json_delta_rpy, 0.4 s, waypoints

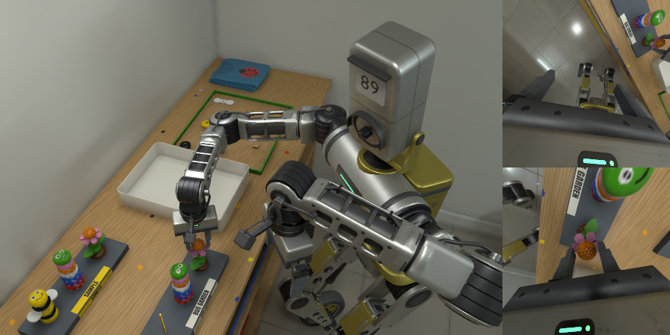R 469 -113 129, 0 0 -100, 99 -11 0, 43. L 358 186 400, 0 0 -100, 0 -100 0, 110. Base. Camera 563 589 1069, -24 -69 -69, -95 33 1

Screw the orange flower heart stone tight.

{"right": {"position": {"x": 0.1, "y": 0.0, "z": 0.0}, "rotation": {"roll": 0.1, "pitch": 0.3, "yaw": 51.3}}, "base": {"forward": 0.0, "left": -0.1, "turn_left": 0.0}}
